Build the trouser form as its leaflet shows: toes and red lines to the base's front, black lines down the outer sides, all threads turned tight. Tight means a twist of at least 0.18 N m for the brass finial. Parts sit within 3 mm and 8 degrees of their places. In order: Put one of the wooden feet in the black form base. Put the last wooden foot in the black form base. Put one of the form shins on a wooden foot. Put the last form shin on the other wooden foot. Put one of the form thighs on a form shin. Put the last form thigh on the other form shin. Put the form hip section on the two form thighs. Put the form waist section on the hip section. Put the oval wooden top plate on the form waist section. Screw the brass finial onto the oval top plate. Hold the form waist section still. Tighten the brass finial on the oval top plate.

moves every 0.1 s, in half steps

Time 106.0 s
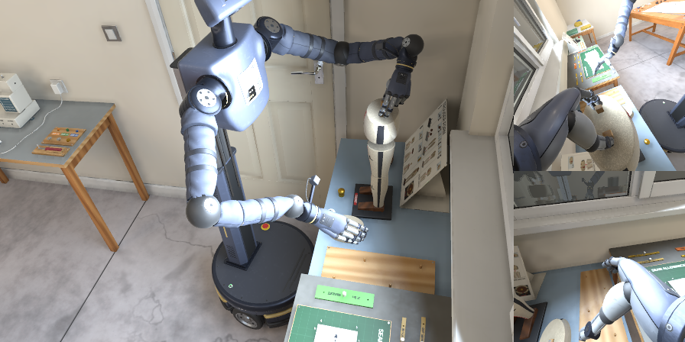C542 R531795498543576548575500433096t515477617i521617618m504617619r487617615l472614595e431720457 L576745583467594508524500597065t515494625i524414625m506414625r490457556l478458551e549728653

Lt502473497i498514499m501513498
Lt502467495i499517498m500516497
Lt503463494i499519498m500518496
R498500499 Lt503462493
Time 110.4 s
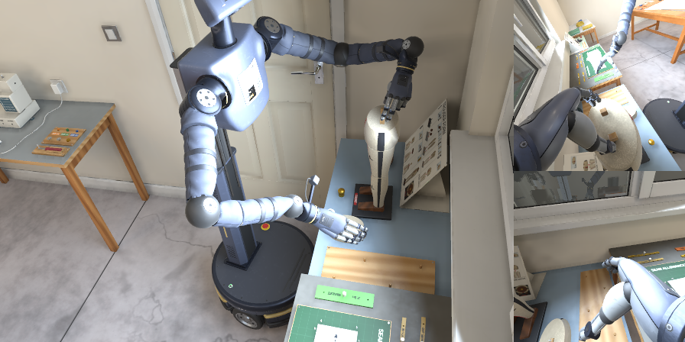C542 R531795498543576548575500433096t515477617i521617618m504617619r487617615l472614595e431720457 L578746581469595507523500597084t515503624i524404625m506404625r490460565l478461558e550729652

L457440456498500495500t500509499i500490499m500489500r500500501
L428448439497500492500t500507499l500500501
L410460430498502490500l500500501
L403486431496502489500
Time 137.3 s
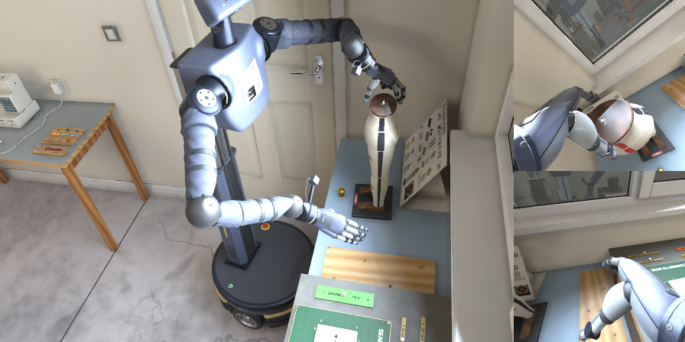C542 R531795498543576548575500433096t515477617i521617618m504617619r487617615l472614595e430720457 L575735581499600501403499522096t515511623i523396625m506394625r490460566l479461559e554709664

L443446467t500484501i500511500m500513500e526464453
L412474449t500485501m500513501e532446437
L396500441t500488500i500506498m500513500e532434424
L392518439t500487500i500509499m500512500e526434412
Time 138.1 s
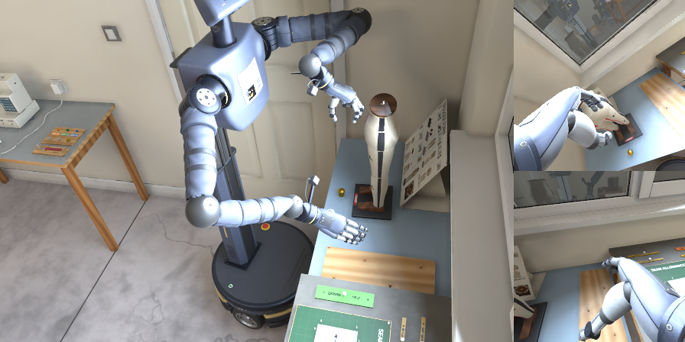C542 R531795498543576548575500433096t515477617i521617618m504617619r487617615l472614595e431720457 L537740562500600501402500521050t515485624i523422625m506420625r490460566l479461559e562687631

L453610505499482502500t500497500i500502500m500503500e490480421
L473616522500476500500t501485498i500509499m500507498r500500497l500500498e493520443
R502498501 L492618534500472500500t500496499i500502500m500503499r500500499l500501500e497560474
L502620541499472502500t499504500i500498500m500498500r500500501e498582499
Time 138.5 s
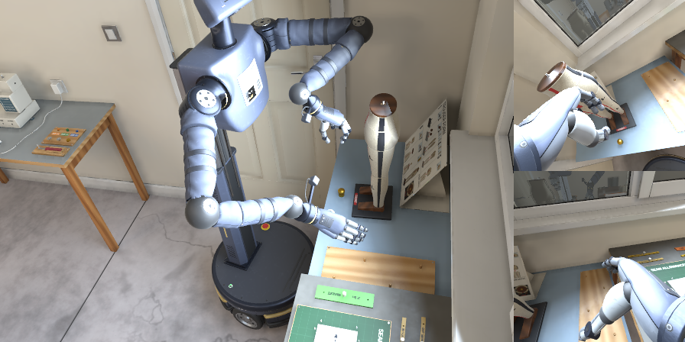C542 R531795497543576548575500433096t515477617i521617618m504617619r487617615l472614595e431720457 L530764566500600501400500505033t516475623i523428625m506427624r490460565l479461558e560691618

L509616545499472502500t499508501e495588518
L510616547500470500500m500498501l500500501e491594527
L511616550500470500500e486588529
R498500499 L510616547500470500500e482580527
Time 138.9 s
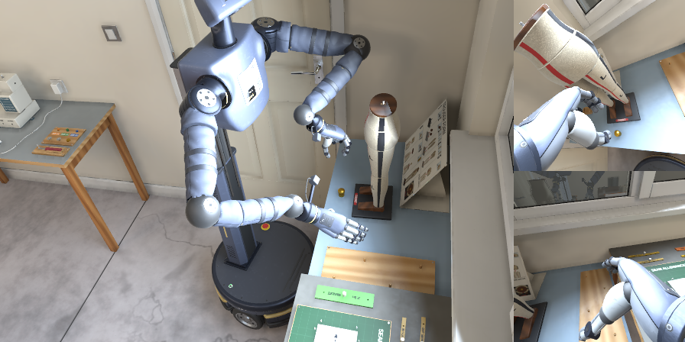C542 R531795498543576548575500433096t515477617i521617618m504617619r487617615l472614595e431720457 L532789575500600500401500483045t515483624i523423625m506423625r490460566l478461560e559709623

L511616546500470500500e474588538
L511616546500470500500e464600554
L511616548498470499500e455600562
L511616548498472499500e450590555
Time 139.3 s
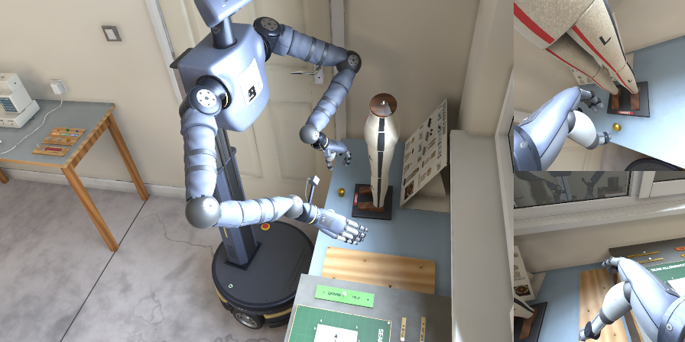C542 R531795498543576548575500433096t515477617i521617618m504617619r487617615l472614595e430720457 L535814585499600500408499462045t515483624i523423625m506423625r490460566l478461560e551729633

L511616548500474500500e444580548
R500500500 L510614547500476500500e447568534
L510604543498478499500e449558526
L509588536498484499500e453550519
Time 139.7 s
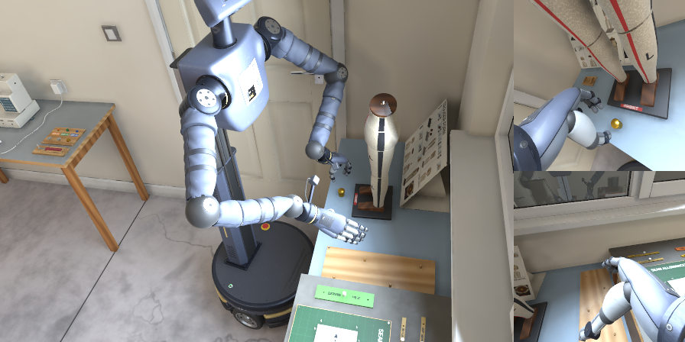C542 R531795498543576548575500433096t515477617i521617618m504617619r487617615l472614595e431720457 L537838595499600500416500446045t515483624i523423625m506423625r490460566l478461560e540744641

L505564525500490500500
L504540515500494500500
L502516505
hold
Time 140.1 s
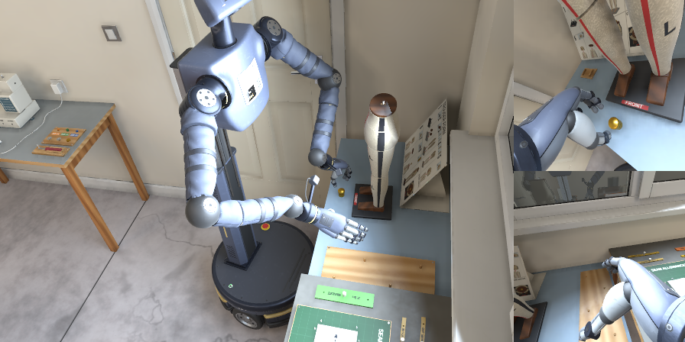C542 R531795498543576548575500433096t515477617i521617618m504617619r487617615l472614595e431720457 L538848599499600500419500441045t515483624i523423625m506423625r490460566l478461560e535749642

hold
L502500501
hold
L500508500
L500518500
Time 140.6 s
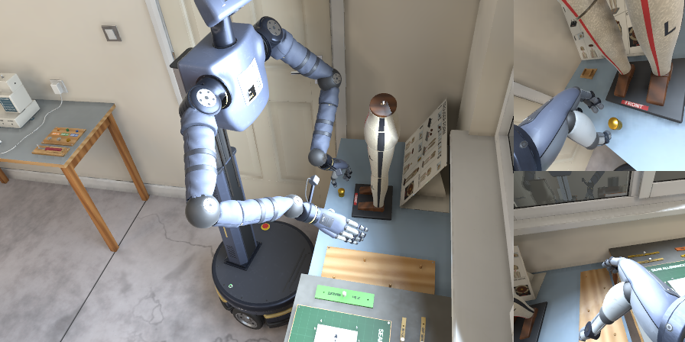C542 R531795498543576548575500433096t515477617i521617618m504617619r487617615l472614595e431720457 L538849599499600500419500441045t515483624i523423625m506423625r490460566l478461560e535749642

L501532498499500497500
L501544498
L500546500
L500540500t500495500i500503501m500504500e484514478
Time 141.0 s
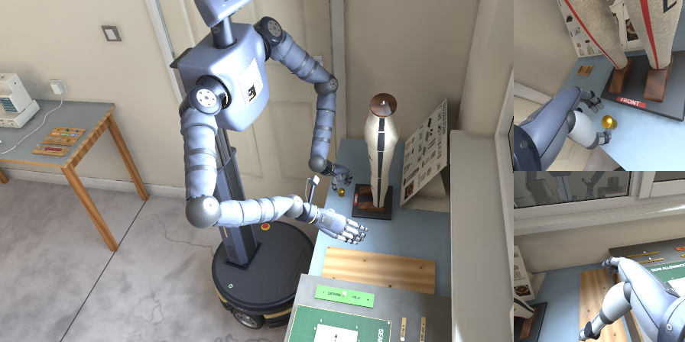C542 R531795498543576548575500433096t515477617i521617618m504617619r487617615l472614595e431720457 L539857599500600500419500441045t515483624i523423625m506423625r490460566l478461560e531753639

L500530500t500487500i500511501m500512500
L501520498t500487500i500512500m500512500
Lt500492500i500509500
Lt501497499i500502499m500501499r500500499l501500499
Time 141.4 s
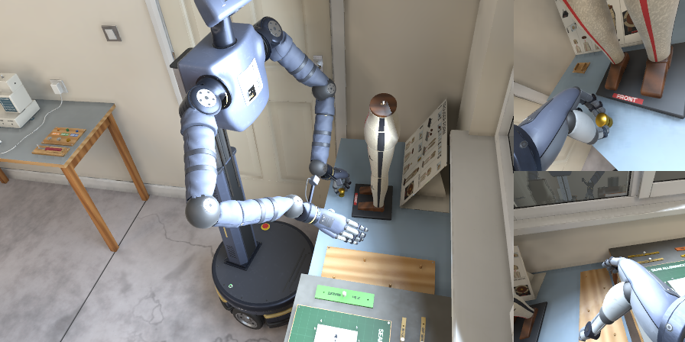C542 R531795498543576548575500433096t515477617i521617618m504617619r487617615l472614595e431720457 L539862599501600500419500441023t515473625i523434626m506434626r490460566l478461560e529755636

Lt501492497i500503498m500503498r500500497l501499498
Lt501487496i499505498m500505497l501500497
Lr500500497l501500497
Li499507499m500506498r500500497
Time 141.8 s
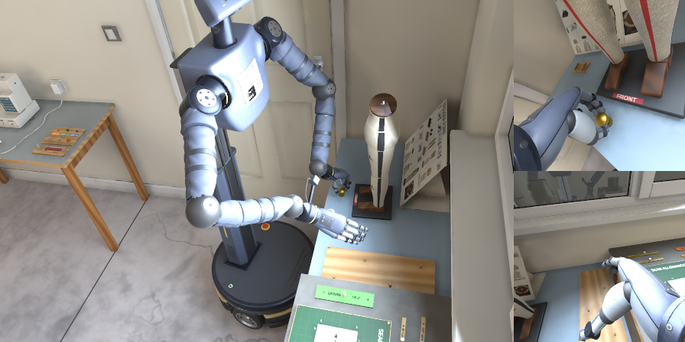C542 R531795498543576548575500433096t515477617i521617618m504617619r487617615l472614595e431720457 L539862599500600500419500441022t515471624i523434625m506434625r490460563l479461557e529755636

R499498502t500500499m500501499r500501499l500501499 L499498502t501488497r500500497l501500497
R504492509501500498500 L499488502r500500497
R511484519504498497500 L500470500m500506498r500500497l500500498
R519470539507496495500 L504442500
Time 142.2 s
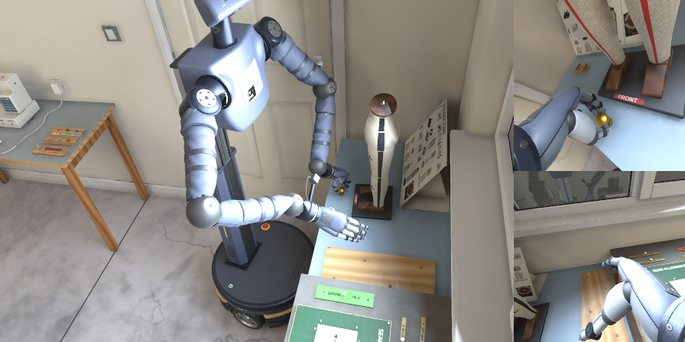C542 R532793499544575549575500434096t515477617i521617618m504617618r487618614l472613596e431720457 L538859599500600500419500441022t515471624i524435625m506434625r490460560l479461554e530754637

R528456555511496492500 L507418504r500499498l500499498e543462535
R537446573516494490500e531506505 L510396507500496500500e548450542
R542438582520492488500e537508507 L513384509500494500500e546446546
R544434585522492484500e537516512 L519378512499492502500r500499499l500499499e541442548
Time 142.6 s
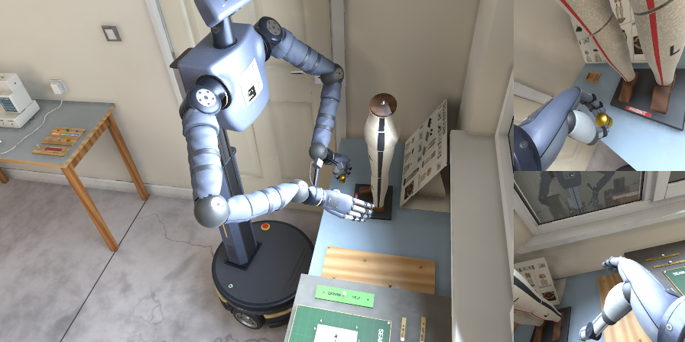C542 R539782514546566559578501437096t515477617i521617618m504618618r487618614l472613596e437721458 L540838600501600499420500440022t515471624i524435625m506434625r490460558l479460552e539744646

R543434584524492483500e535522515 L519378512501494503500e537442543
R543434584525490481500e538528519 L521376513502494501500e531444540
R544434582525490481500 L521376513502492501500i499506498r499499499l500499499e528444537
R545434583525490481500 L522376513500490500500e525442535
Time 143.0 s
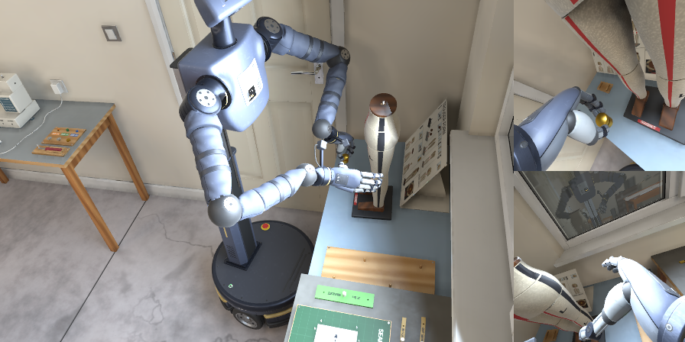C542 R549767532549548572582501443096t515477617i521617618m504618618r487618614l472614595e445727462 L544812602500600500424500435022t515471624i524435625m506435625r490459557l479459551e547732655

R544436585524490483500 L522376513500490500500e520444530
R544436587523490485500e545548545 L521378515502490501500r500498499e517446529
R543436584522492484500 L521378513502488501500e516446526
R538442575518494487500 L521376511500488500500e524426514
